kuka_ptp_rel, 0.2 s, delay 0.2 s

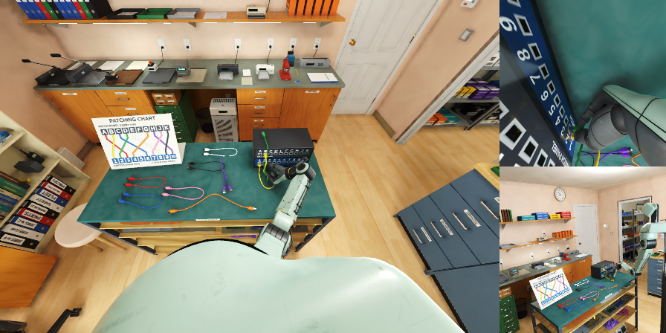R joints 61 26 70 47 -89 109, 554 -428 917, 96 27 -10, -13 11 -99, 0, tips 20 44 149, 21 70 151, 8 54 76, -14 52 68. Torso joints 703. Base. Head -31 52. Camera 94 -39 1676, 53 -32 -79, -51 -86 0

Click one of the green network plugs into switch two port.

PTP_REL {A1 -0.15, A2 0.32, A3 -0.85, A4 0.24, A5 0.72, A6 -0.62}
GRIP(0.4)
SET_thumb({thumb_x -0.3, thumb_y 1.8, thumb_z -0.4})
SET_index({index_x 0.3, index_y -1.9, index_z -1.0})
